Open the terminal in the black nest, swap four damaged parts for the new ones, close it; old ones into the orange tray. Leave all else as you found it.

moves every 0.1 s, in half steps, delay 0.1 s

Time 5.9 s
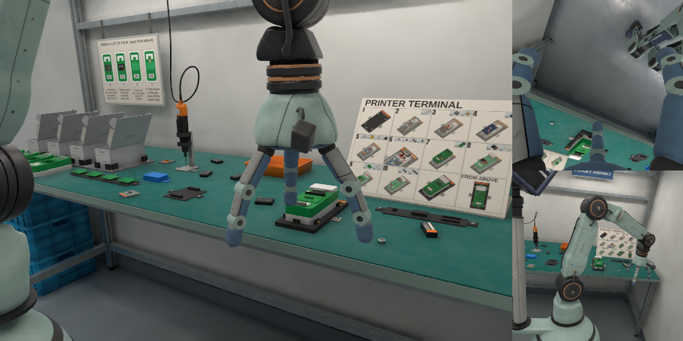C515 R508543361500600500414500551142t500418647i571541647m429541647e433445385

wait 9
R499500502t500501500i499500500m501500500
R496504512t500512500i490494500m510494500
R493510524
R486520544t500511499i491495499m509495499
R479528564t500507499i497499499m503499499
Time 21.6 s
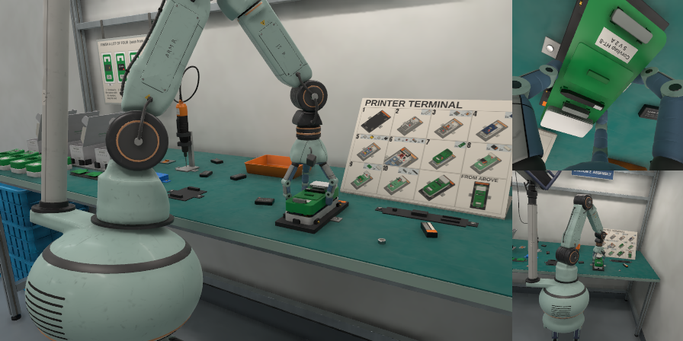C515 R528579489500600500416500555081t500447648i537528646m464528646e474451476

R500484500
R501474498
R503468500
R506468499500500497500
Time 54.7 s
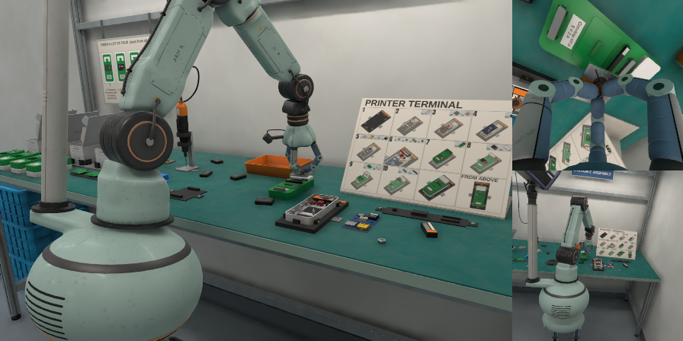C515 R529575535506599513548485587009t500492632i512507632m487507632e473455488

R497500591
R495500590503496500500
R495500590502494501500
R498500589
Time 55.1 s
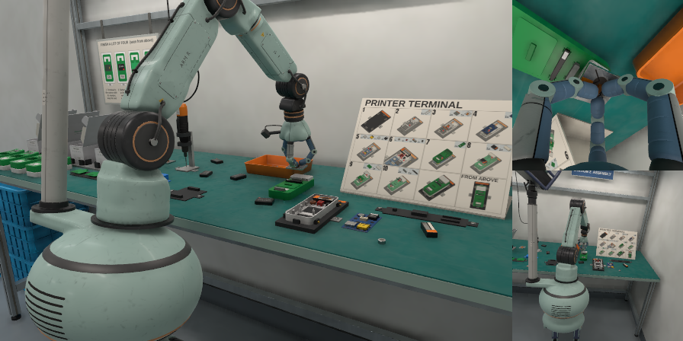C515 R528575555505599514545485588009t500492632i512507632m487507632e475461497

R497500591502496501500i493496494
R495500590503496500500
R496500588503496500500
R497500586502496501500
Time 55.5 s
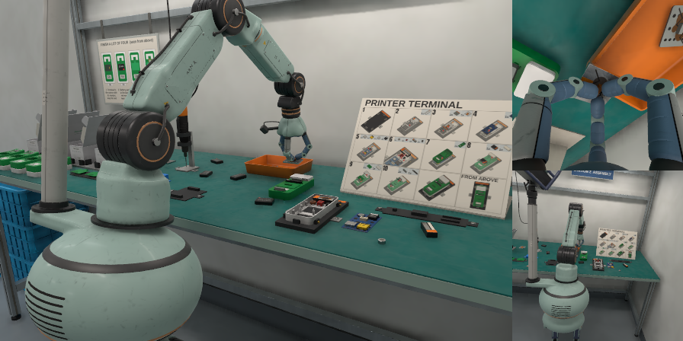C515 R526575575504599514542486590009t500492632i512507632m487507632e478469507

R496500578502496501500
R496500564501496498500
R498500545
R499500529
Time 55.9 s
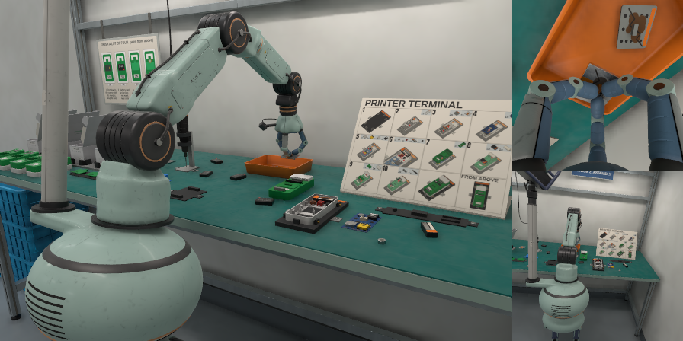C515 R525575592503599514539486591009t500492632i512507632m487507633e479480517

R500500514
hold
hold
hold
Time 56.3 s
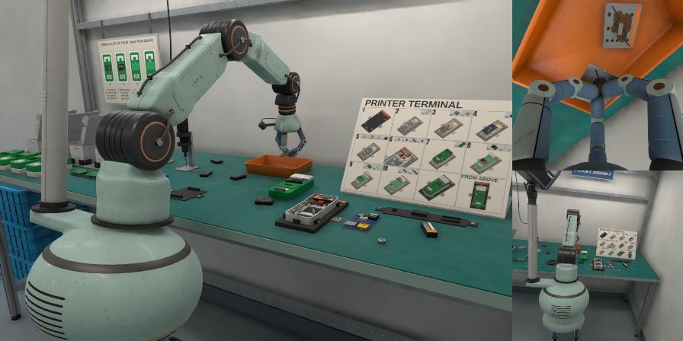C515 R525575596504599514539485591009t500492632i512507632m487507633e479483519

R500510500502500501500
R500524500
R500540500
R500548500
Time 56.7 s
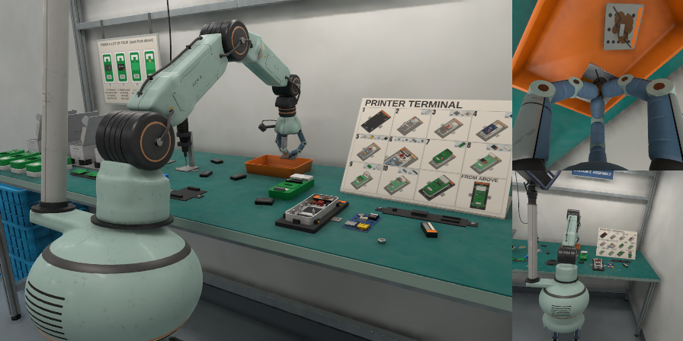C515 R525578596503599515539485591009t500492632i512507632m487507633e480483519

R500546500
R501538498
R501526498
R500516500
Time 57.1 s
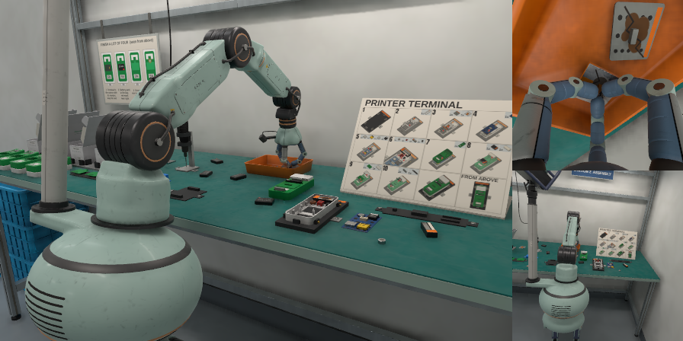C515 R525587596503599515539485591009t500492632i512507632m487507633e481487521

hold
R500504500
R500502500
hold
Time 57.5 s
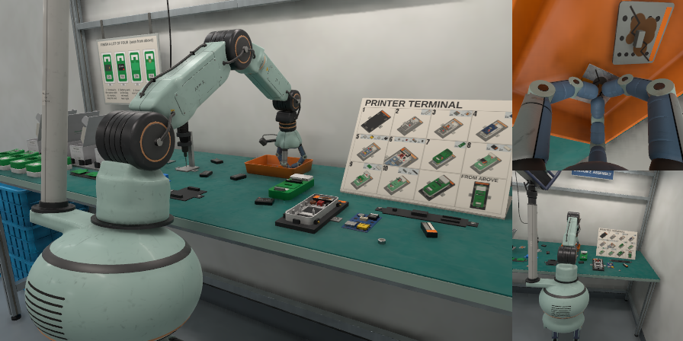C515 R525589596503599515539485591009t500492632i513507632m488507632e481488521

Rt500503499i494497496m506497497
Rt500501500i498499499m502499499
Rt500499500i501501500m499500500
Rt500496500i503502500m497502500
hold
Ri501500500
Rt500496500i499499500m501499500
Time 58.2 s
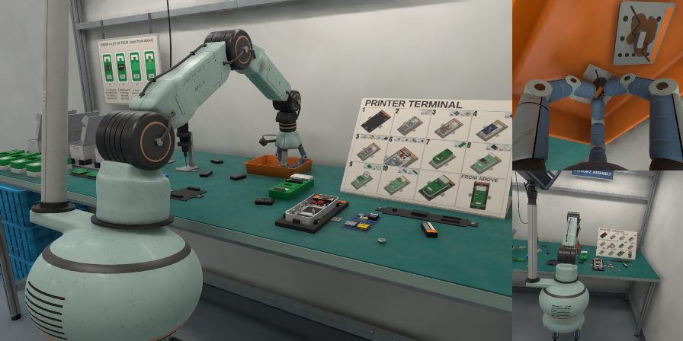C515 R525590596503599515539485591015t500489632i515509632m485509632e481488521

Ri498499500
hold
R500496500
R500490500
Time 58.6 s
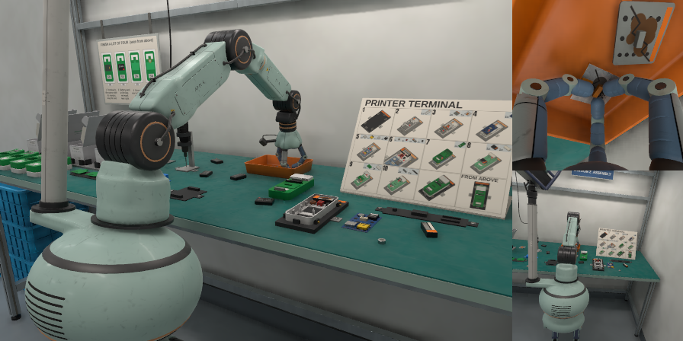C515 R525589596503599515539485591015t500485632i513508632m486508632e481488521

R500480500
R500472500
R500460500t500499501i500500501
R500452500
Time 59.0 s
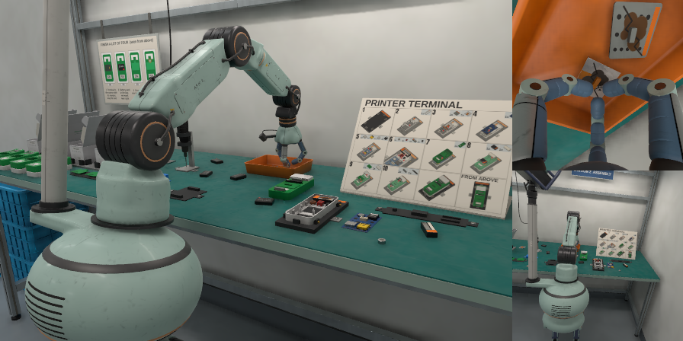C515 R525584596503599515539485591015t500485632i513508632m487508632e481486520

R500456500
R500470500
R500486500
R500496500
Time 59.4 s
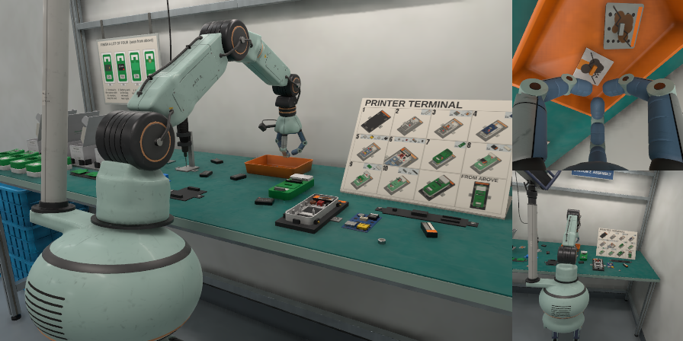C515 R525576596503599515539485591015t500484633i513508633m487508632e479483519

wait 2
Ri501500500m499500501
Rt500492506i507504506m493504507
Rt500475514i525514515m475514516
Rt500453516i543525516m457525516
Rt500445508i545526508m455526508
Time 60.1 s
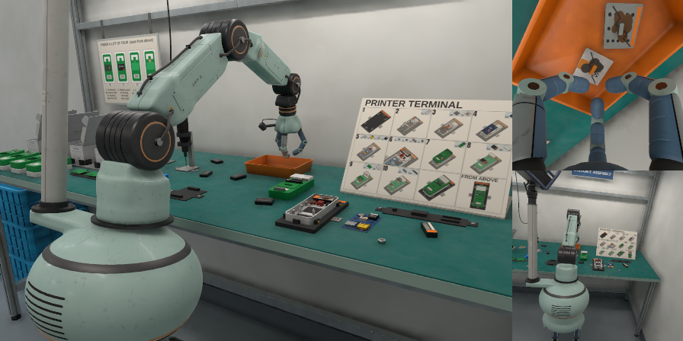C515 R525576596503599515539485591032t500476639i521512639m479512640e479483518

Rt500461501i536521499m464521499
Rt500477496i520512496m480512496
Rt500491498
hold
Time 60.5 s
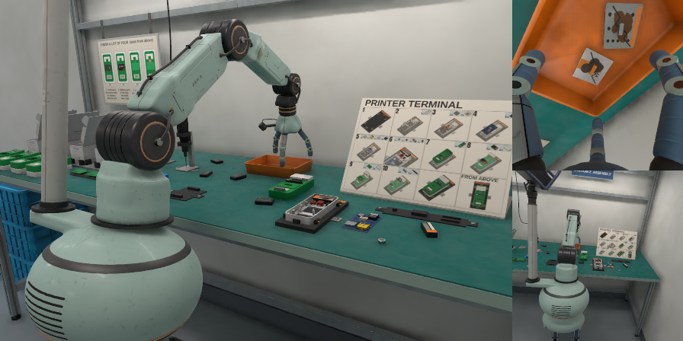C515 R525576596503599515539485591140t500422648i568539647m432539648e479483518

hold
hold
Rt500499499i501500499m498501499
Rt500504501i494496502m506496502
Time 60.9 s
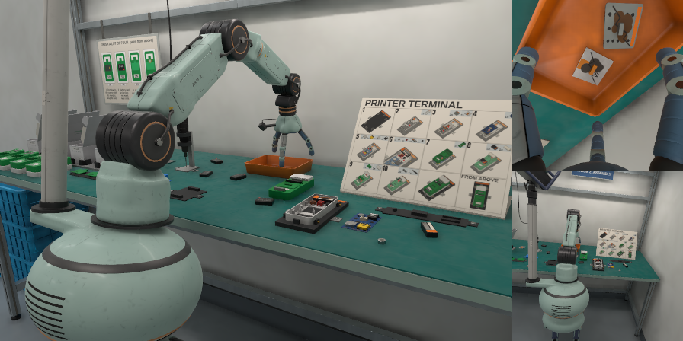C515 R525576596503599515539485591142t500418647i571541646m429541647e479483518

Rt500509503
Ri494496502
Rt500509503i494496502m506497502
Rt500509503i494496502m506497502
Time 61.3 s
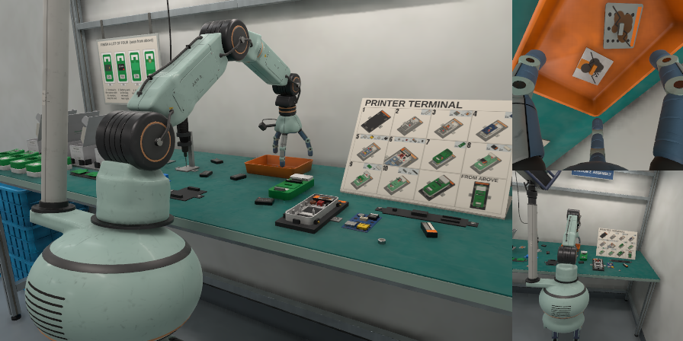C515 R525576596503599515539485591133t500426649i565537648m435537648e479483518

Rt500509503i493497502m506497502
Rt500509502i493497501m506496501
Rt500509502i493497502m506496502
Rt500509501i494496501m506496501
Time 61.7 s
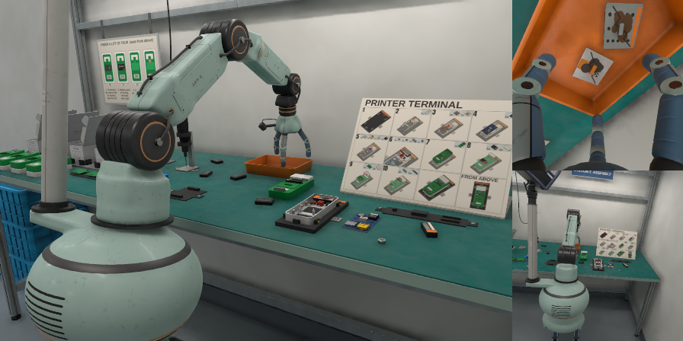C515 R525576596503599515539485591118t500435652i558534650m441534650e479483518

Rt500509501i494496501m507497501
Rt500509501i494496501m507497501
Rt500509501i494496501m507497501
R501494488499510502500t500509501i494496501m506496501
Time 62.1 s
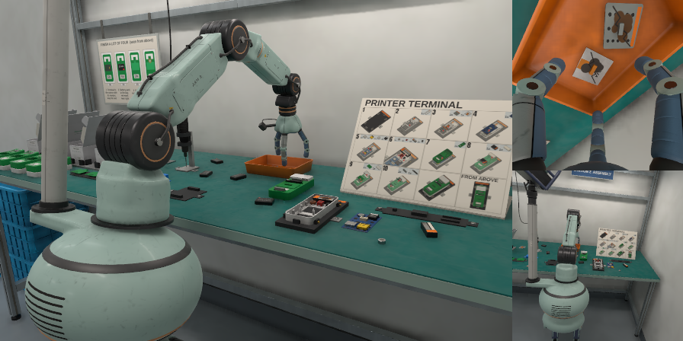C515 R525576596503599515539485591097t500447654i550529652m449530652e479483518

R503488475499524504500t500507500i494496500m506496500
R506488453500546507500i493496500m506496500
R509490433499566509500t500503499i493497500m506496500
R511494415499580512500t500504499i493497500m506496500
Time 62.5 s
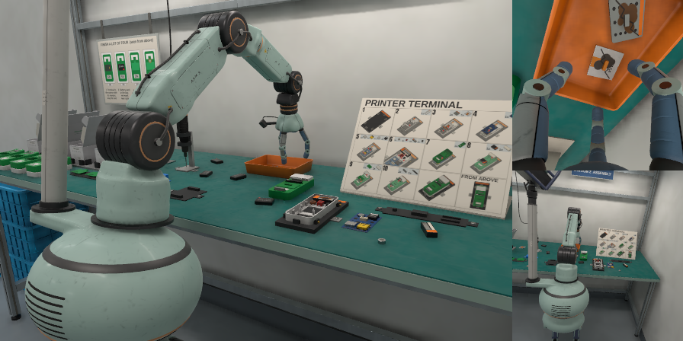C515 R526574588503599514562487578080t500456654i543524652m456525652e479478515

R512496408498588513500t500504499i494496500m506496500
R512498403498594513500t500505499i494496500m506497500
R512500403498594513500t500504499i494496500m507497500
R512500403496594512500t500504499i494497499m507497499
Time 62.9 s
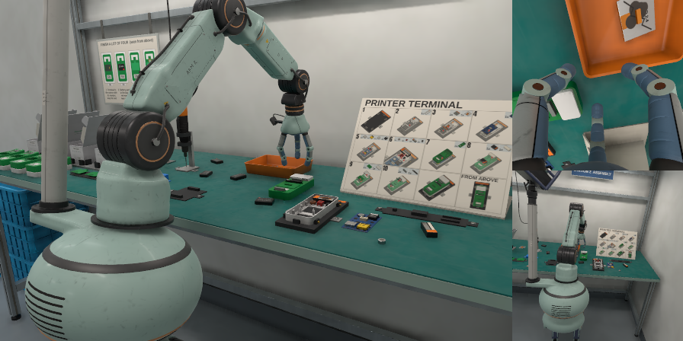C515 R529573568502599512598495521066t500461653i536520652m463521652e478468505

R513500406496594509500t500504499i494497499m506496499
R511500405496594509500t500504499i494497499m506496499
R512500403496594509500t500504499m505497500
R512500403496594509500t500503499i496497500m505497500
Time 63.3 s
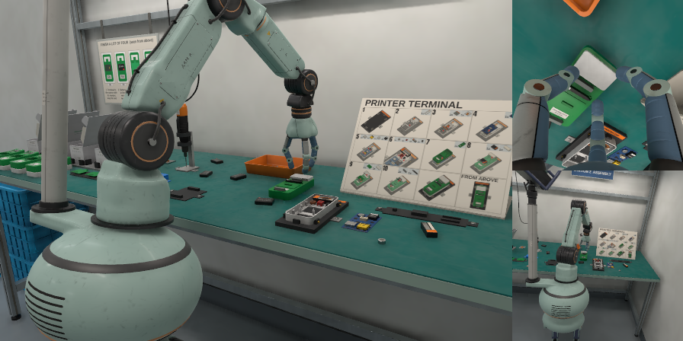C515 R532573546502600508587503451052t500466652i529517651m470517651e478461496

R511498405495594507500t500503499i496497500m505497500
R512500403495596507500t500502498i496497499m505497499
R512500403497596505500t500502498i495498499m505497499
R514500404495594504500t500503498i495498499m505497499
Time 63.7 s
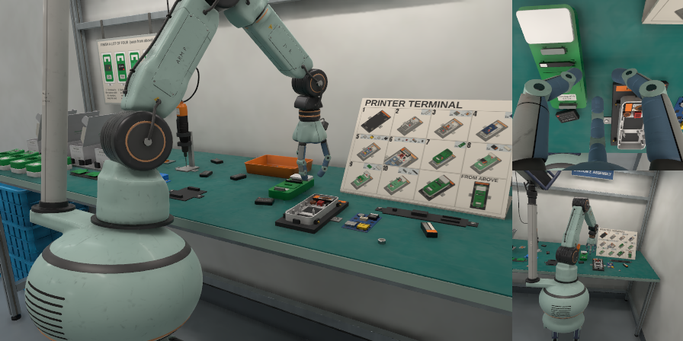C515 R535573525501600505532505405042t500469650i525514651m476514651e477456488

R513502406495592504500t500504498i496498500m505497499
R511502415495584504500t500504498i496498500m504497499
R509504425495574504500t500504498i496498499m504498499
R507508446494554501500i496497499m504498499
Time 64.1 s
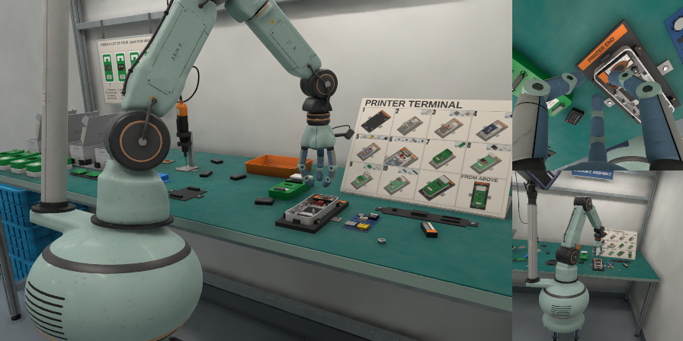C515 R538574505500600502465502406032t500474647i520512650m481511650e477454481

R504510466496534499500i496497499m504498499
R502506484498516499500i496497499m504498499
Ri496498499m504498499
Ri496498499m504498499
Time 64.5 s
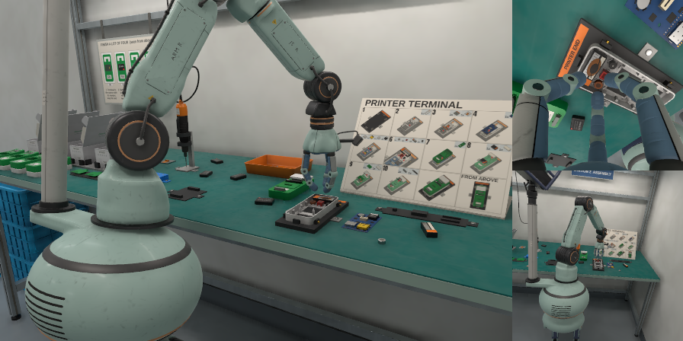C515 R538575498500600501445501416024t500475647i515509649m485509649e478453479

Ri496498499m504498499
R500502500i496497499m504497499
R501516498499500502500i496497499m504497499
R502528497i496497499m504498499
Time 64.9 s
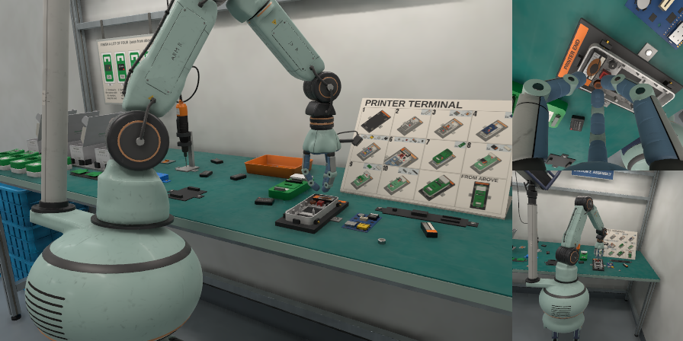C515 R538576498500600500446500416017t500475647i511506648m490506648e478453479

R503528500
R500522500i498499499m502499499
R498516499
R500512500
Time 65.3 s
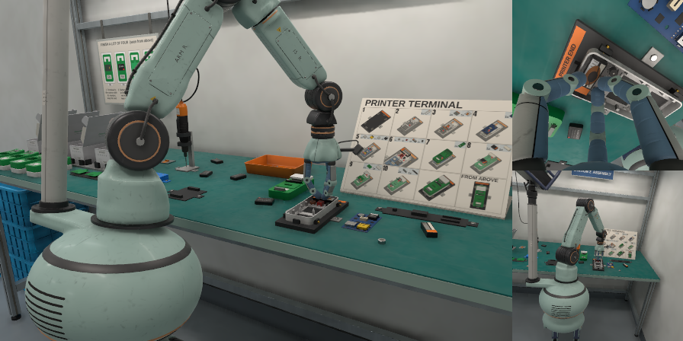C515 R539581498499600500445499416012t500475647i508504647m493504647e481456480

hold
R500504500t500498501i499500500
hold
Rt500497501i498501500
Rt500504500i496498500m504498500
R502504501
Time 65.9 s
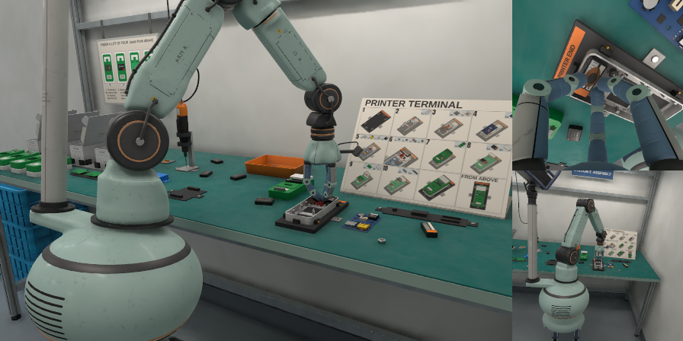C515 R539582498500600500446500416010t500477646i507504647m493504647e482456480

hold
Rt500501499i496498498m503499498
R502506501t500505498i492496495m508496495
Rt500509496i488493491m512493491
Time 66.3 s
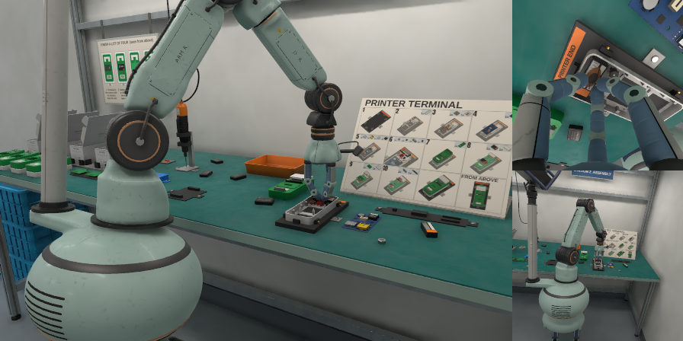C515 R539582498500600500446500416008t500478647i506503647m493503647e482456481

Ri487493491m513493491
R500500500
R500496500
R500492500
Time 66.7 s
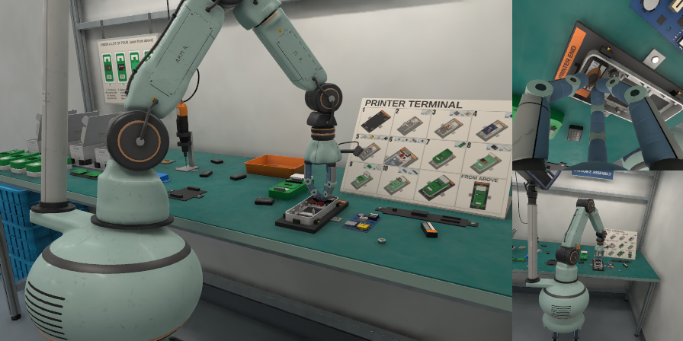C515 R539582498500600500445500416007t500478646i505503647m494503646e482456481

R500490500
R500488500
R500482500
R500470500
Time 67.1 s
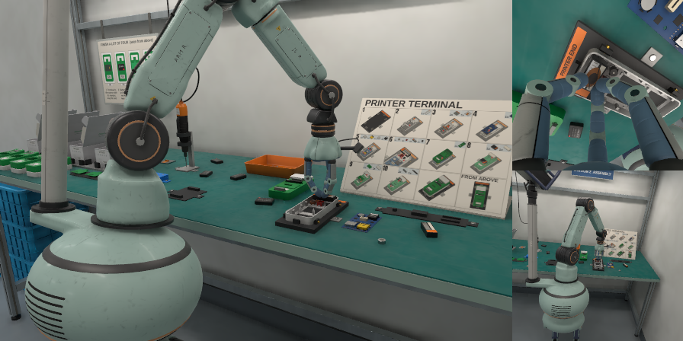C515 R539579498500600500446500416007t500478646i505503646m494503646e481456480

R500460500500502500500
R500460500
R500470500
R500484500
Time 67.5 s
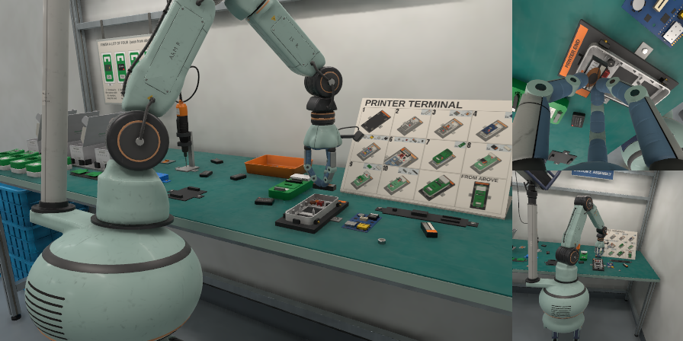C515 R539571498500600500445500417007t500478646i505503646m494503646e477453478

hold
hold
R498500506500492500500
R496500512500480500500
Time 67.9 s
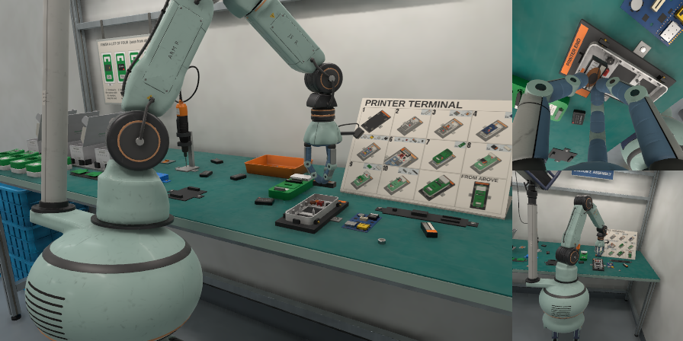C515 R539570498500600500445500416007t500478646i505503646m494503646e475452478

R495500521500464500500
R492500529500450500500
R490500535500440500500
R488500538500434500500
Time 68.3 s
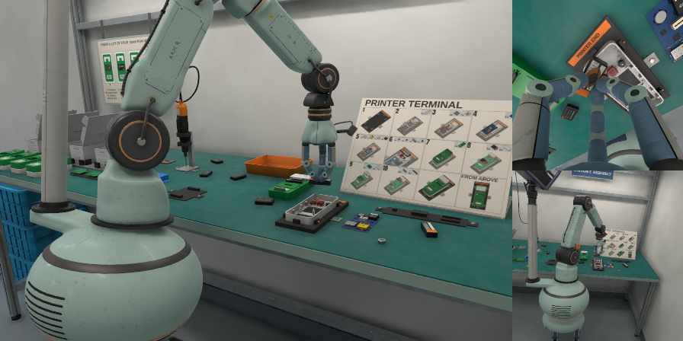C515 R537570503500600500474500404007t500478646i505503646m494503646e475452479

R487500540500430500500
R487500542500428500500
R488500541500428500500
R488500541500430500500
